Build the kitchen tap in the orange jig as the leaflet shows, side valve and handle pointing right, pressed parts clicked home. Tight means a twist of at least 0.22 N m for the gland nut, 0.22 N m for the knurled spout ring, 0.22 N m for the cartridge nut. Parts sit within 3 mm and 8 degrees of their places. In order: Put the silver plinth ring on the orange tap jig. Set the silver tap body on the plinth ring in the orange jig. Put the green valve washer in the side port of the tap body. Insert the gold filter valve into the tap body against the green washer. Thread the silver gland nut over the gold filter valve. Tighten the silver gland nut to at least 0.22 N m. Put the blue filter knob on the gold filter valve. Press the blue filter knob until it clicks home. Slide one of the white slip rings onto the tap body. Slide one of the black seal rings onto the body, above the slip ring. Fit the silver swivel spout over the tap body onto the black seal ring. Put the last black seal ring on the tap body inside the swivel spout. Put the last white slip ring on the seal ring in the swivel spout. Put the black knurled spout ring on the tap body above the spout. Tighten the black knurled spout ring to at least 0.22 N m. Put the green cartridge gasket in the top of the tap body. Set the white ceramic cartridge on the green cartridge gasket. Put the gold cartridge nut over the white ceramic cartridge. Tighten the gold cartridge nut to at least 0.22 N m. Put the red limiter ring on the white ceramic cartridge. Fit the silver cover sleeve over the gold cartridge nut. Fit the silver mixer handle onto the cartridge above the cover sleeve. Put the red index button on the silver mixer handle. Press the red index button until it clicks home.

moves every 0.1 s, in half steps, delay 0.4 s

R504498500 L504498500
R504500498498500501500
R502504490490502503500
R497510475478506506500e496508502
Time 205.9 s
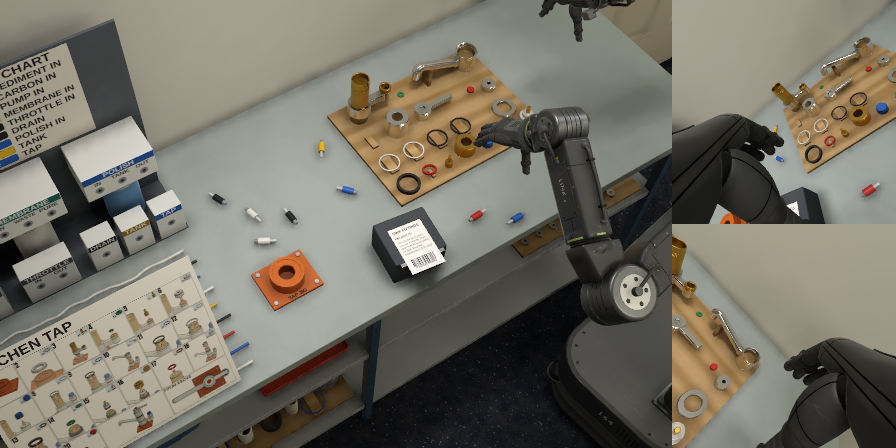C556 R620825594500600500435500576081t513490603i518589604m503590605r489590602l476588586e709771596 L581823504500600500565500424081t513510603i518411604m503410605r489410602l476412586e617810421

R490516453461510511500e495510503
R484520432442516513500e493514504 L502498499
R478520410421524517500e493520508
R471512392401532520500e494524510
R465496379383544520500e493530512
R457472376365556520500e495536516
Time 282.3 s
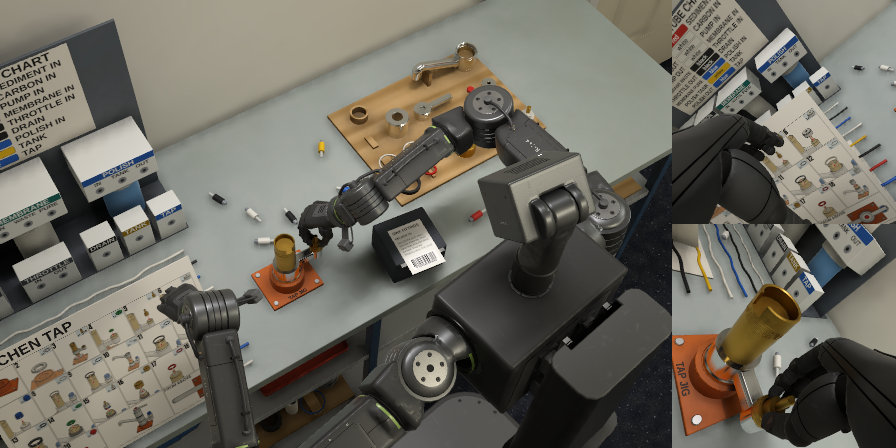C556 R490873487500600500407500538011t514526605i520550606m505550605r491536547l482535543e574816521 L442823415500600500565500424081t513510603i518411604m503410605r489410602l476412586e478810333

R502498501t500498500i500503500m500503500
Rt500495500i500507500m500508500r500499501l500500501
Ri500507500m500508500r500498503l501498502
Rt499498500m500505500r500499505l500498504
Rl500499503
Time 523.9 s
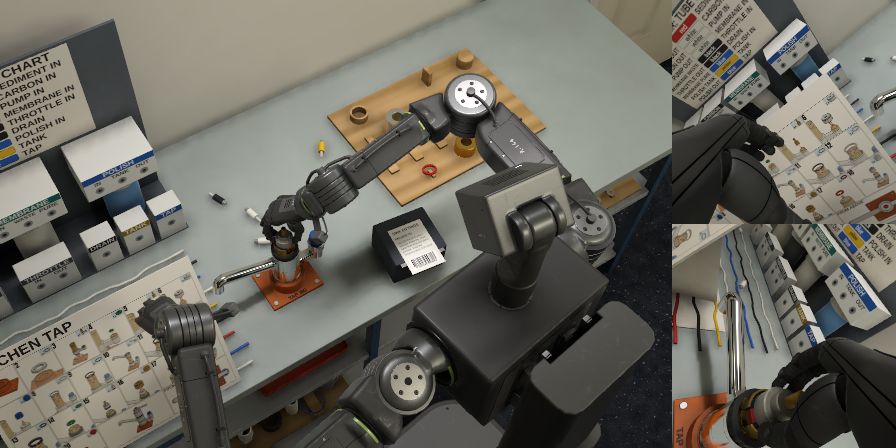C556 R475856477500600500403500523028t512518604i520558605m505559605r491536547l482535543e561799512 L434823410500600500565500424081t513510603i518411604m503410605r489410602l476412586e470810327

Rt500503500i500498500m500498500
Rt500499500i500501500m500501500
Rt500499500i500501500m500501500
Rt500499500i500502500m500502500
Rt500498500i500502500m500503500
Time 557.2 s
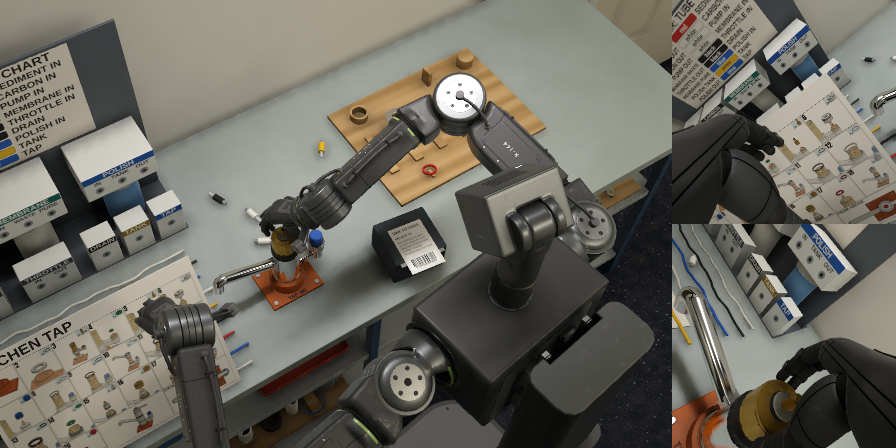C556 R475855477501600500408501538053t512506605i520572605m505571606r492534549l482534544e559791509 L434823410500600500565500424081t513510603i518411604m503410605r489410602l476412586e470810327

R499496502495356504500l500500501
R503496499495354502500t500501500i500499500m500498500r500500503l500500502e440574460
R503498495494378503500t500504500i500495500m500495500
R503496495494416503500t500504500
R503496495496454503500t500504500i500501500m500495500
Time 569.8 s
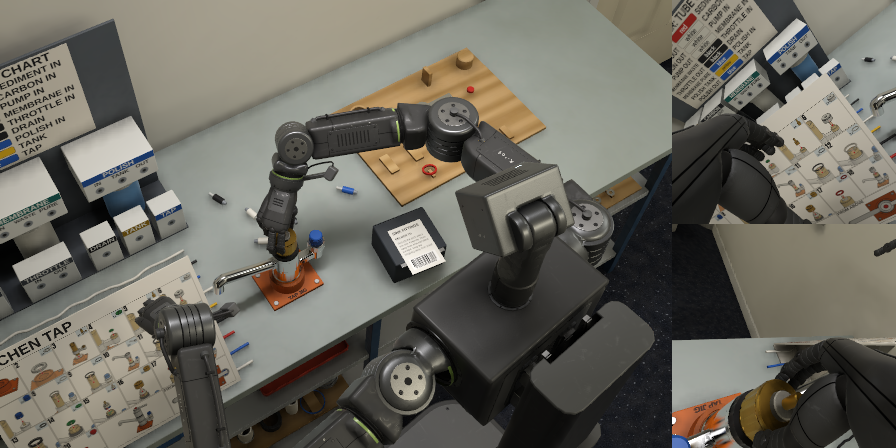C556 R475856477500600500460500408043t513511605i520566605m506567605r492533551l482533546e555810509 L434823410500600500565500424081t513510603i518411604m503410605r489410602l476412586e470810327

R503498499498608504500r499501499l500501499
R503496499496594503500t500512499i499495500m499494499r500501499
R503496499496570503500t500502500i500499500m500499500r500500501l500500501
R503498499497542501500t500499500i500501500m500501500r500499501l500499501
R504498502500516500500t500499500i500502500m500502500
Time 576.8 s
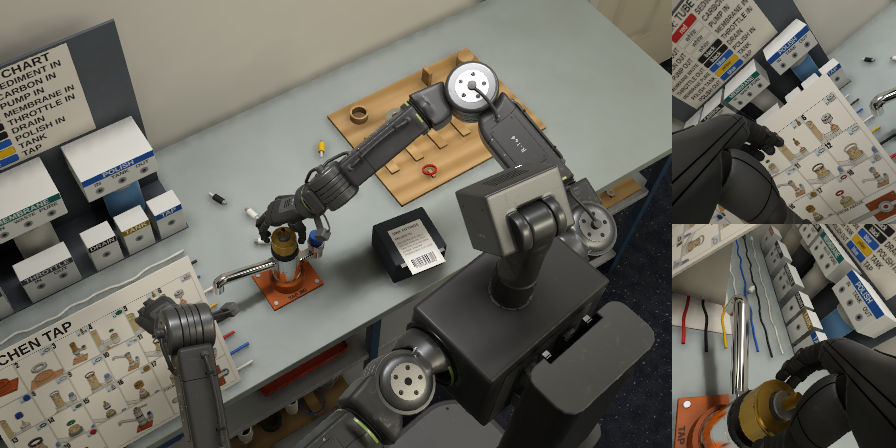C556 R475855477500600500401500516059t512503605i520574605m506575606r491535548l481535544e560785508 L434823410500600500565500424081t513510603i518411604m503410605r489410602l476412586e470810327

R504486500r500500502l500500501
R504474500
R504456500r500500502l501500501
R503446499e510470494
R503446499e509468491
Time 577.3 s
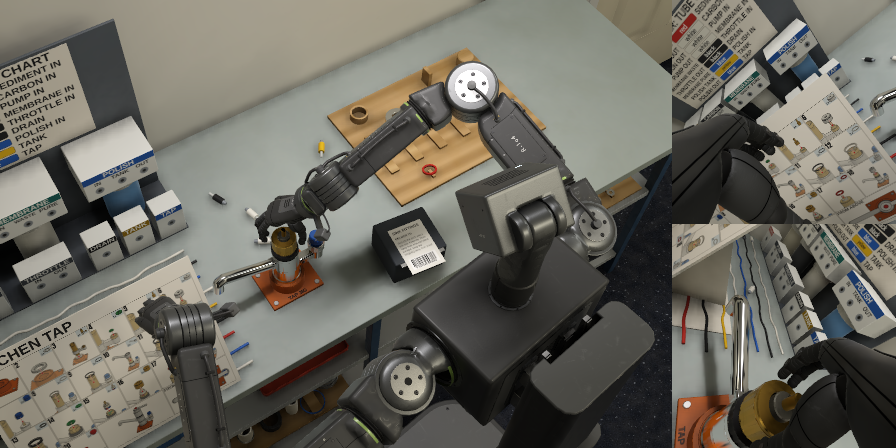C556 R475855477500600500401500516059t513504605i520575605m505575606r492534553l482533549e560784508 L434823410500600500565500424081t513510603i518411604m503410605r489410602l476412586e470810327

R503454499r500500501
R503470499
hold
hold
hold
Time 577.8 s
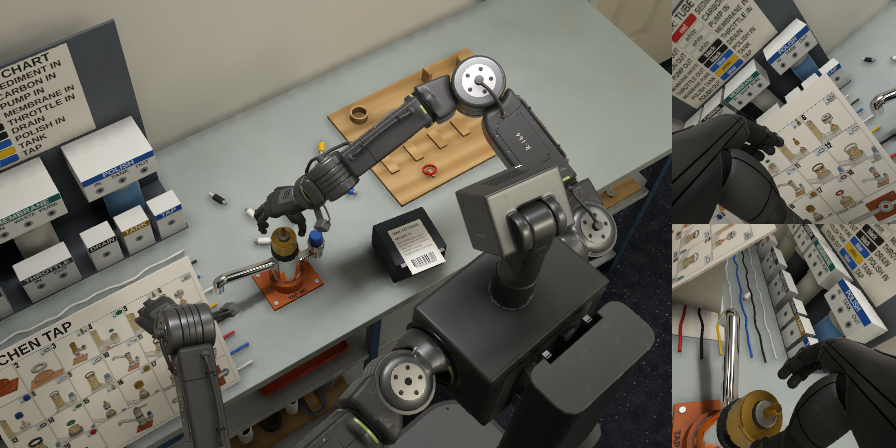C556 R475846477500600500401500516059t513504605i520575605m505574606r492534555l482533550e562779507 L434823410500600500565500424081t513510603i518411604m503410605r489410602l476412586e470810327

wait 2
Rt500497500i498504500m499490497
Rt500492500i496509500m499471483
Rt500488499i494512499m500466468
Rt500489498i495509498m500476466
Rm501490478
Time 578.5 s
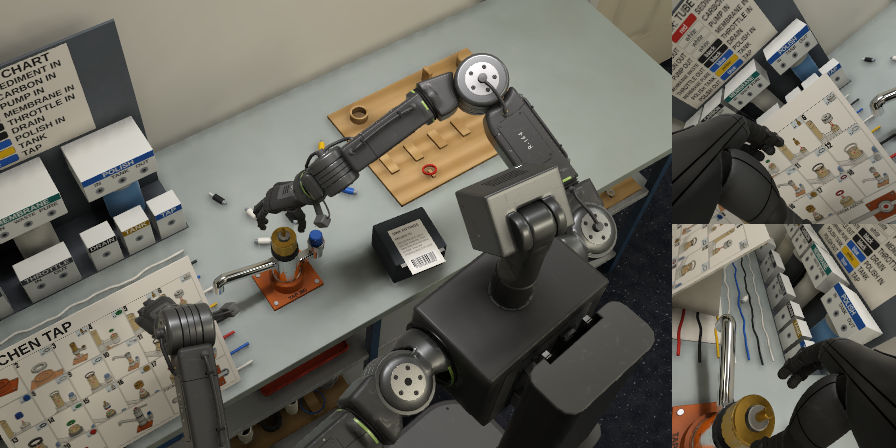C556 R475844477500600500401500516058t513503605i520576605m505572605r492534555l482533550e563778507 L434823410500600500565500424081t513510603i518411604m503410605r489410602l476412586e470810327

hold
Rt500499500m500499495
Rm500500496
hold
R506496501t500511502i499489502
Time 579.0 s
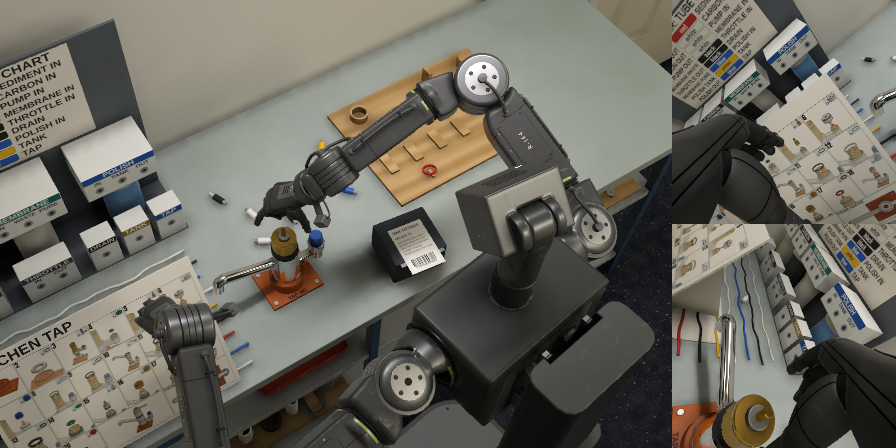C556 R475844477500600500401500516060t513490603i513588604m505536567r492534555l482533550e563778507 L434823410500600500565500424081t513510603i518411604m503410605r489410602l476412586e470810327

R513490509t500516502i499483502m500500499
R527490521499496502500t500515501i500484501
R547496540497494501500t500510500i500489500
R570506561496490500500t500508499i500496500
R592520583494486499500i500497500e601524561
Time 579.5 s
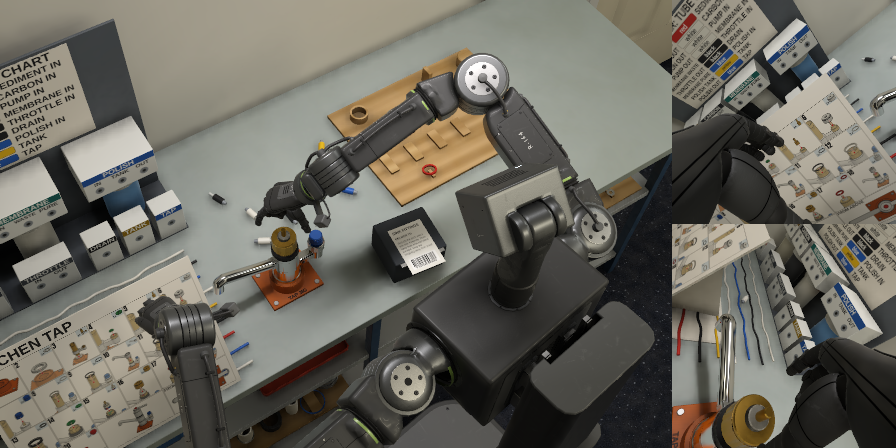C556 R475844477500600500401500516047t512498605i512579605m505537563r492534555l482533550e563778507 L434823410500600500565500424081t513510603i518411604m503410605r489410602l476412586e470810327

R611530600491482500500t501506500i501493500e624532564
R622538608491478500500t500501500i500499500e640542561
R626544613489476499500e646556553
R628548613489474499500e645568541
R629550616489474499500e638576529
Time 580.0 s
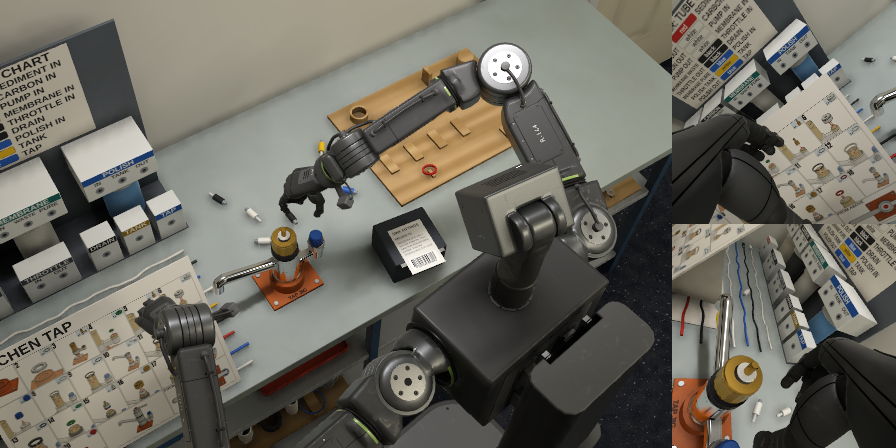C556 R488846489499600497400500509028t513511604i513567605m505536562r492534555l482533550e579781517 L434823410500600500565500424081t513510603i518411604m503410605r489410602l476412586e470810327

R629554616489474499500
R629556616490472497500
R629560616488472496500
R628562613488472496500
R625566612488474496500e558558492
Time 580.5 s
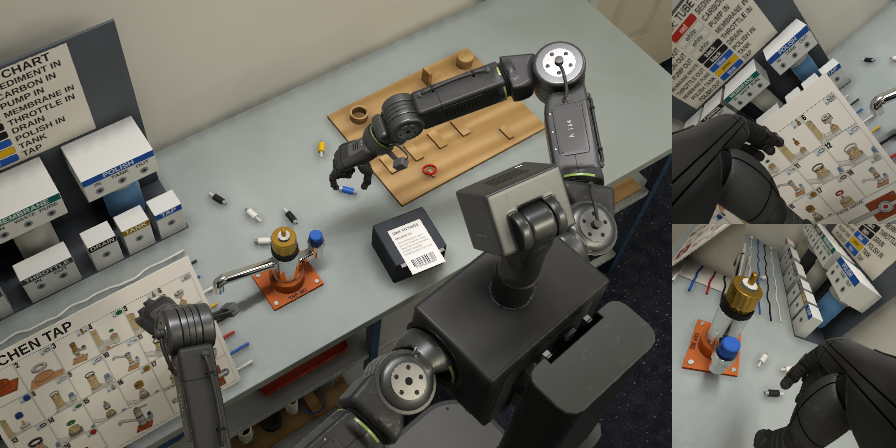C556 R512855511501599490400500493028t513511604i512567605m505536562r492534555l482533550e607793525 L434823410500600500565500424081t513510603i518411604m503410605r489410602l476412586e470810326

R622570608490474497500e540548492
R617576605491476495500e518540496
R606580595493478496500
R588582579495482497500
R565576556496486498500
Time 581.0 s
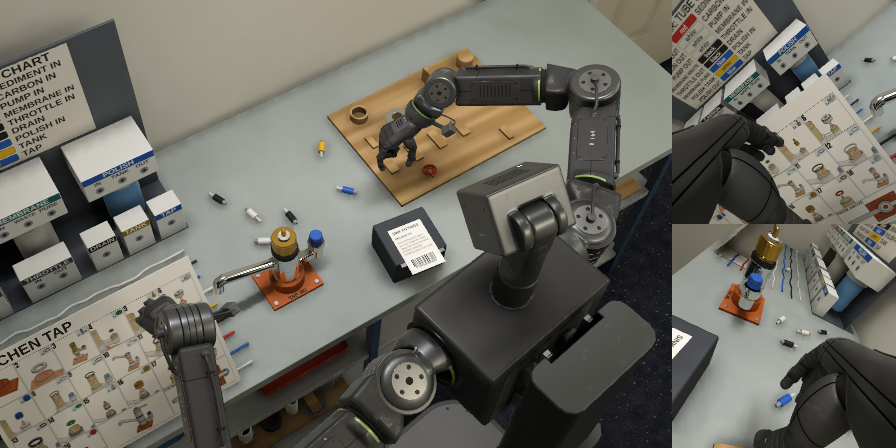C556 R537867533505598483403501475028t513511604i512567605m505536562r492534555l482533550e623807524 L434823410500600500565500424081t513510603i518411604m503410605r489410602l476412586e470810326

R541566535496490498500
R522548518499494497500
R510530507
hold
hold
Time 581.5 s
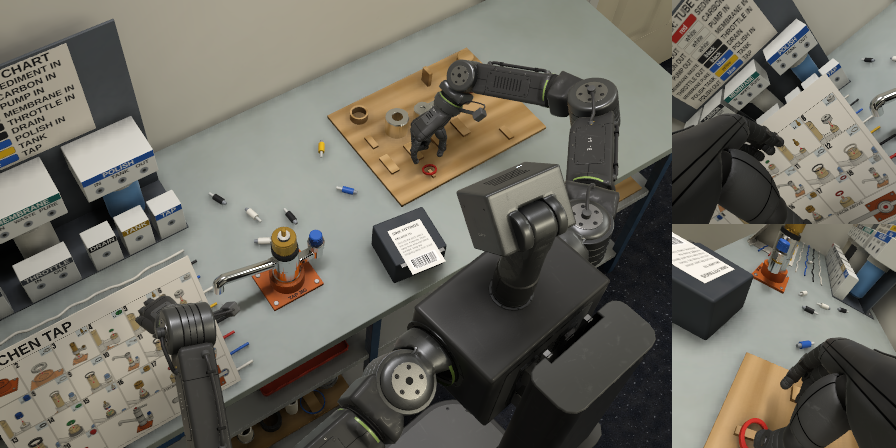C556 R553882548509597479407500463028t513511604i512567605m505536562r492534555l482533550e623815524 L434823410500600500565500424081t513510603i518411604m503410605r489410602l476412586e470810327

R501500498
hold
hold
hold
hold
R499498497
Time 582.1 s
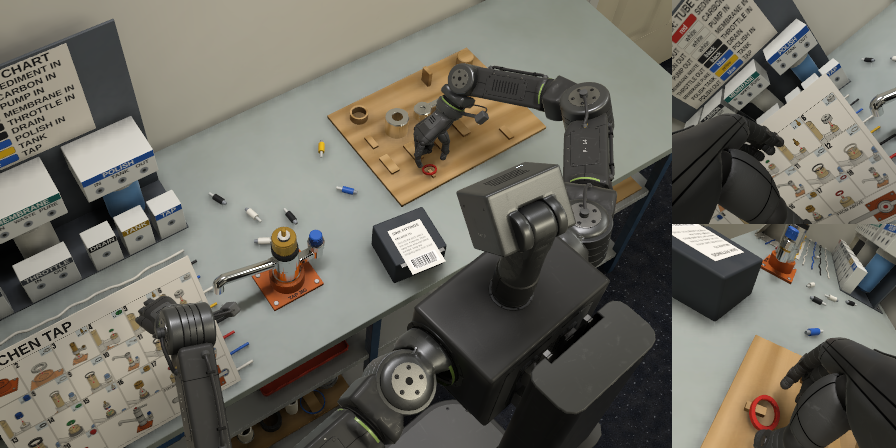C556 R554886549510597479407501462028t513511604i512567605m505536562r492534555l482533550e621817524 L434823410500600500565500424081t513510603i518411604m503410605r489410602l476412586e470810327

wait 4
R499512497
R499524497
R498534495
R500534496t500502500i500497500
R500526496t500505500i500495500
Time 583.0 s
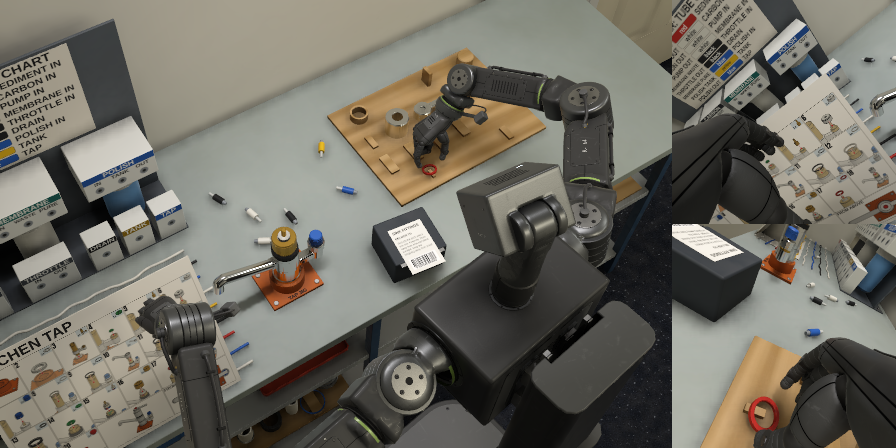C556 R554886549510597479407501462028t513511604i512567605m505536562r492534555l482533550e621817524 L434823410500600500565500424081t513510603i518411604m503410605r489410602l476412586e470810327

R502516496i500495500
Rt500504500i500495500
Rt500504500i500495500
Rt500504500i500495500
Rt500504500i500494500
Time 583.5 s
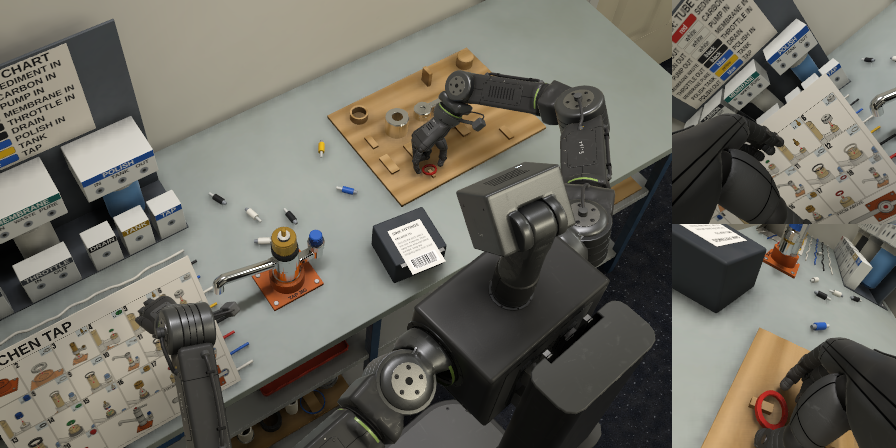C556 R553892549510597479407501462024t513514604i513564605m505536562r492534555l482533550e619820524 L434823410500600500565500424081t513510603i518411604m503410605r489410602l476412586e470810327

Rt500501499i501496499
Rt500505499i501492498m500500498r500500498l500500499
Rt500506499i501492498m500500497l500500498
Rt500507499r500500497
Rm500500497l500500498
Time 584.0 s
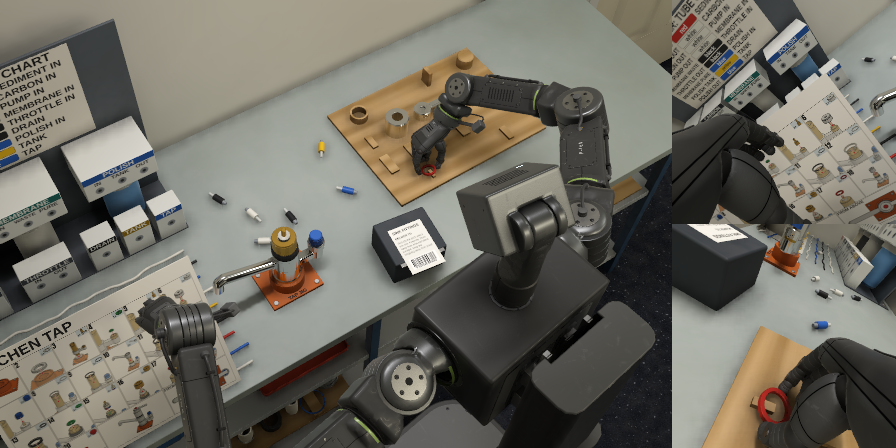C556 R553892548510597479407501462019t513518605i512562606m505536562r492534555l482533550e619820524 L434823410500600500565500424081t513510603i518411604m503410605r489410602l476412586e470810327

Rr500500498l500500498
Rt500505499i500494499m500500497r500500498
Rt500504500i500496500l500501498
Rr500501499l500501499
Rm500500501
Rt501505499i501495499
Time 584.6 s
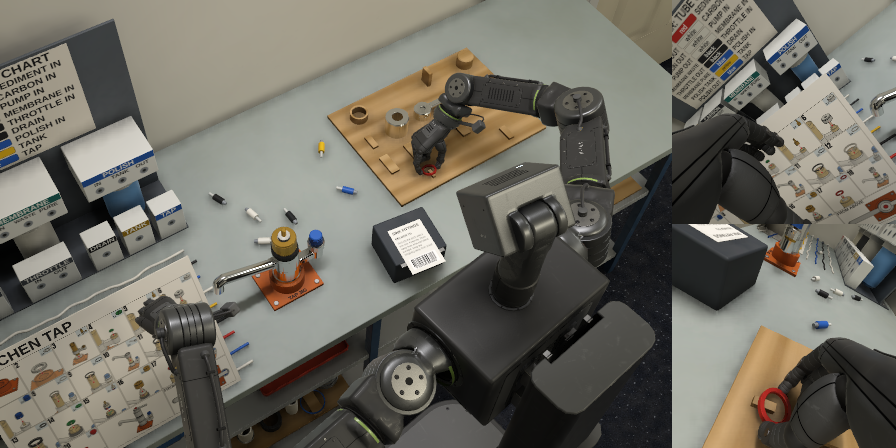C556 R553893548510597479407501462018t513518604i512560605m505536557r492534551l482533546e619820524 L434823410500600500565500424081t513510603i518411604m503410605r489410602l476412586e470810327

Rt501507499i501493499m500501500
Rt501508499i501492499
Rr500500499
Rm500500499l500500499
Rt500508498i501492498
Rr500501499
hold
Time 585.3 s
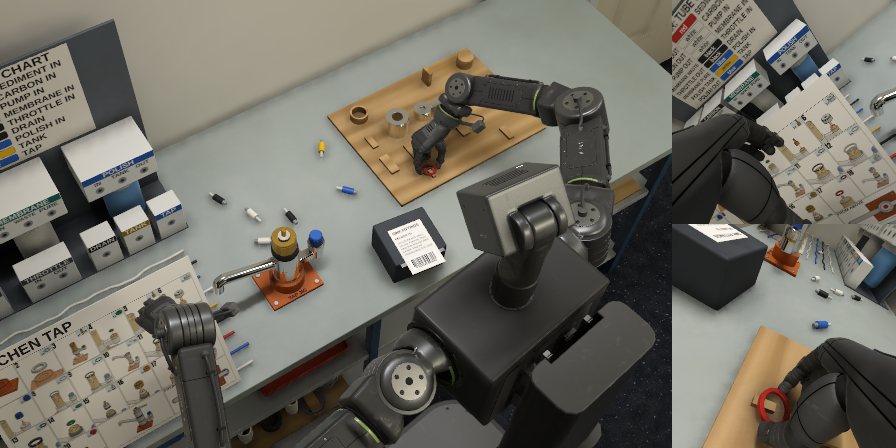C556 R553892548510597479407501462018t513518605i513560606m505537556r492535550l482534545e619820524 L434823410500600500565500424081t513510603i518411604m503410605r489410602l476412586e470810327

hold
R501486498500498500500e500490500
R498468495e504478502
R484442483502496501500t500506499i500493499
R467422467504494502500t500505499i500494499r500499501
R443408446505492503500m500500501l501500501
R421402426507488504500
R405402410506486505500r500500501e473454509
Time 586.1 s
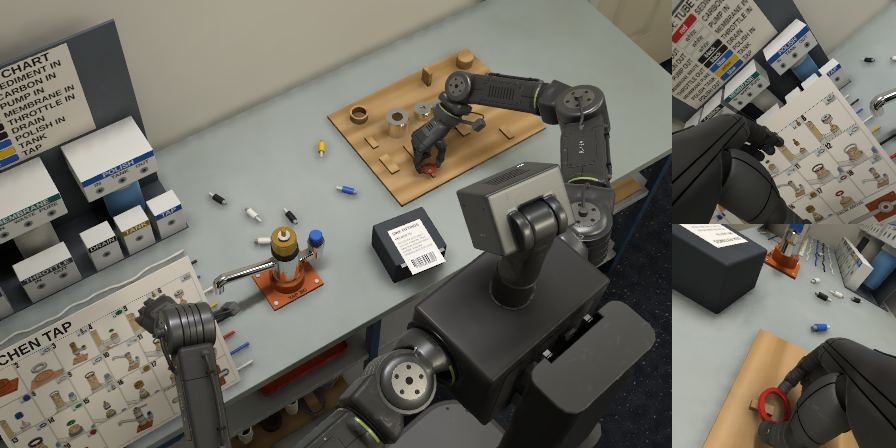C556 R553889548510597480408501461018t513519604i513560605m505537555r492536549l482534545e620817524 L434823410500600500565500424081t513510603i518411604m503410605r489410602l476412586e470810327

R394404400508486506500
R389410393508484506500t500507499i501493499
R386416389508484506500i501492499r500500499
R384422388508484506500i501493499e414456505
R382424388508484506500i501492499m500500499l500500499e405454501
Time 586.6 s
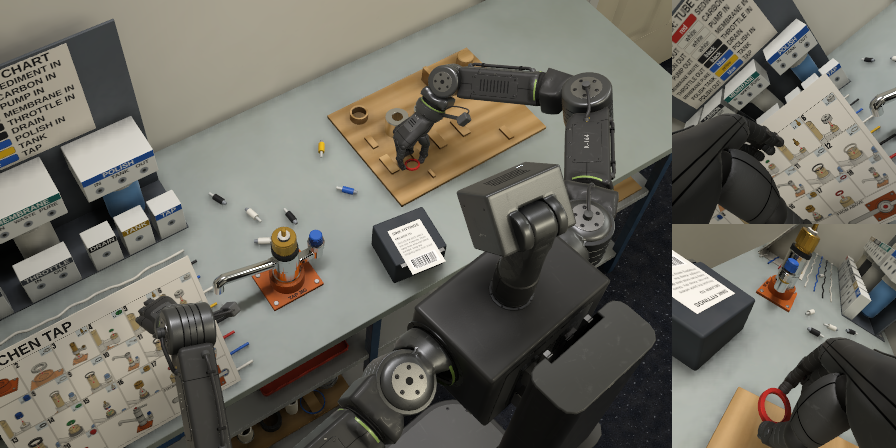C556 R537871534509598485411501454018t513518604i512560605m505537556r492535550l482534545e618809525 L434823410500600500565500424081t513510603i518411604m503410605r489410602l476412586e470810327

R382430388508484506500t500508499e395456495
R382432385507484508500e389458488
R380436384507484508500e380460479
R380440384507484508500e376462470
R380446384507484508500e374466460
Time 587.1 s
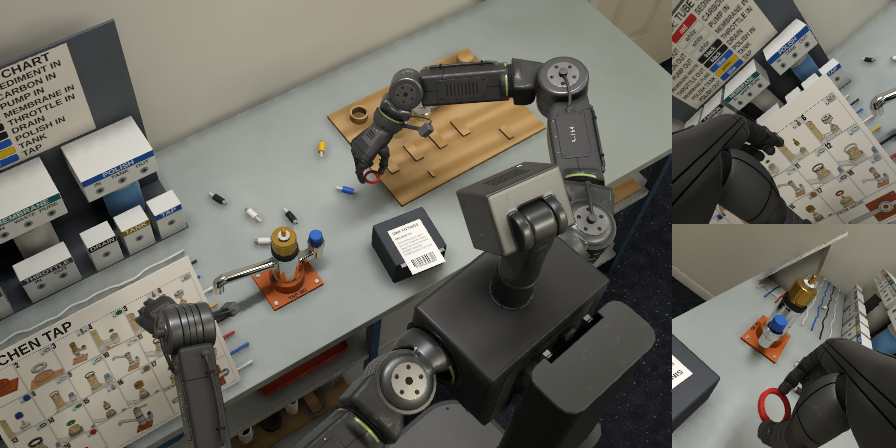C556 R514856513507599492416502445018t513518604i512560606m505537555r492535550l482534545e602800526 L434823410500600500565500424081t513510603i518411604m503410605r489410602l476412586e470810327

R379452386507486508500e373472450
R389466393505488507500e380480445
R402482407505490507500
R428506429503492506500
R452526453
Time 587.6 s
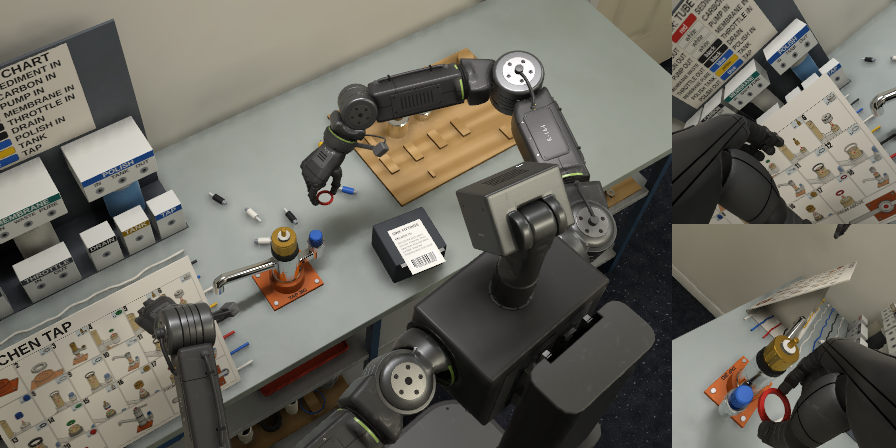C556 R490844491503600498423501436018t513519605i512560606m505537555r492535549l482534545e578793520 L434823410500600500565500424081t513510603i518411604m503410605r489410602l476412586e470810327

R476540476
R491542491
R499530497t500505499i501494499
Rm500500501l500500501
Rr500500501
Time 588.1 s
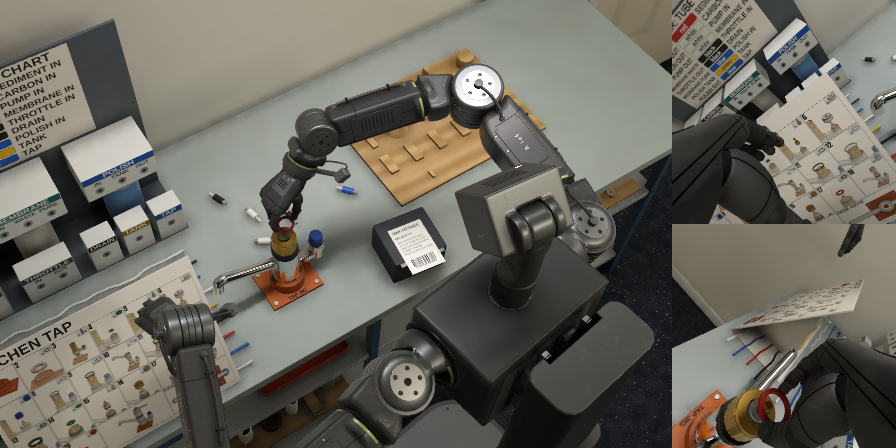C556 R475845478501600500426501432018t513519605i512560606m505537555r492535549l482534545e562793512 L434823410500600500565500424081t513510603i518411604m503410605r489410602l476412586e470810327

hold
hold
hold
hold
hold
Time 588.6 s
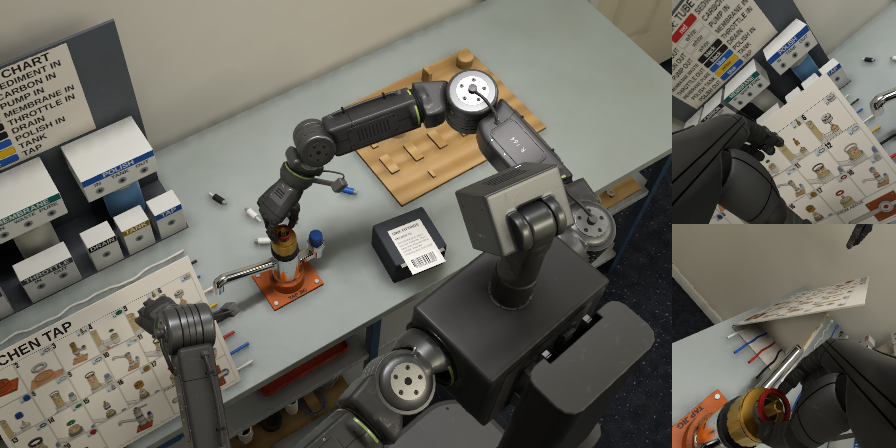C556 R475849477500600500426500432018t513518605i512560606m505537556r492535550l482534546e562796512 L434823410500600500565500424081t513510603i518411604m503410605r489410602l476412586e470810327

R504498500
hold
hold
R504500502
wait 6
R504502497
R504506497
R504510497
R504512497
hold
hold
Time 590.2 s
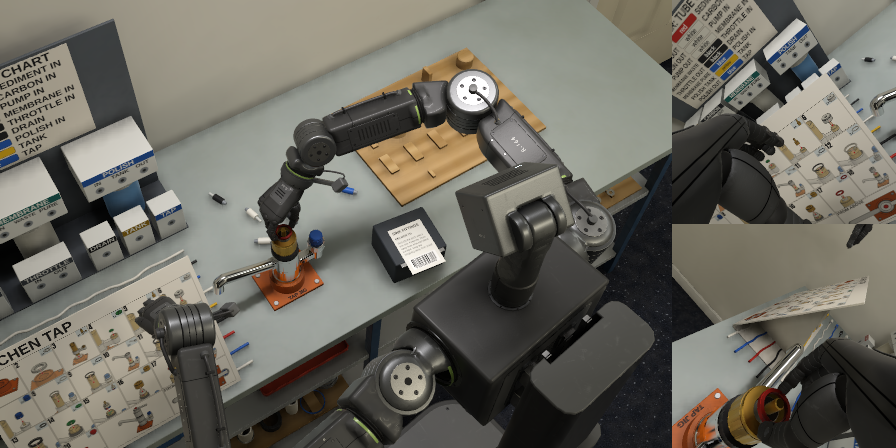C556 R475850477500600500426500432018t513518605i512560606m505537556r492535550l482534546e562796512 L434823410500600500565500424081t513510603i518411604m503410605r489410602l476412586e470810327

hold
hold
Rt500504499i500496499m500500501
Rt500501500i500499500
Rt500499500i500501500m500500499
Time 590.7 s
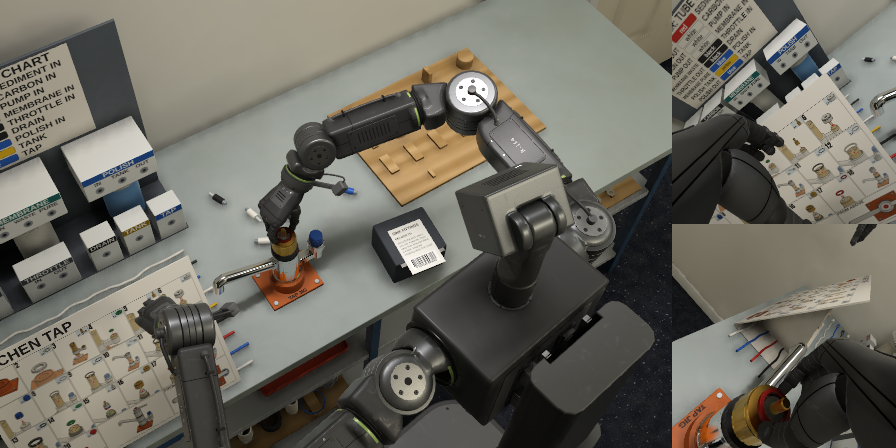C556 R475852477500600500426500432018t513518605i512560606m505537556r492535550l482534546e562797512 L434823410500600500565500424081t513510603i518411604m503410605r489410602l476412586e470810327

Rt500499500i500501500m500500499
Rt500498500i500502500
Rt500497500i500502500
Rt500495500i500506500m500500501r500500501l500500501
Rt500495500m500500504r500499502l500499502
Rt500497500m500500505r500499504l500499502
Rm500500504l501499502
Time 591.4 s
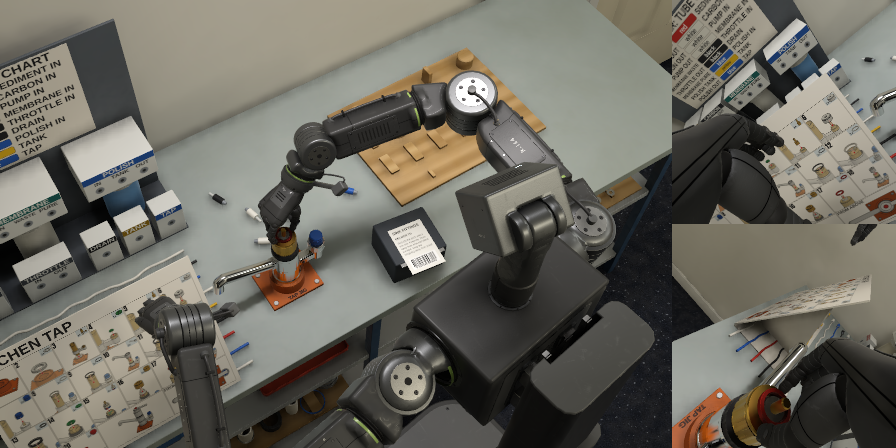C556 R475852477500600500426500432022t513515605i512563606m505537556r492535550l482534546e562797512 L434823410500600500565500424081t513510603i518411604m503410605r489410602l476412586e470810327

Rm500500503l501499502
R503498499r500500501l500500501
Rr500500501l500500501
Rl500500501
R503494499
R503482499
